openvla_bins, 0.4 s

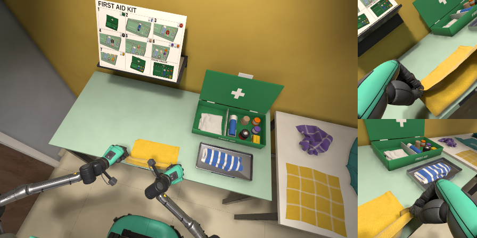R -31 243 904, -15 6 99, 94 -30 16, 0, tips 20 45 124, 16 54 126, 5 40 122, -13 47 122, -28 49 109. L -272 189 917, 18 27 95, -46 87 -16, 0, tips 13 -43 124, 19 -52 126, 3 -48 125, -13 -47 122, -27 -49 109. Base. Camera 1019, 5 -48 -87

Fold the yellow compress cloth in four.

134 109 143 123 127 129 0 128 128 128 128 128 128 128 128 128 128 128 128 128 128 128 133 109 144 122 126 129 0 128 128 128 128 128 128 128 128 128 128 128 128 128 128 128 128 128 128
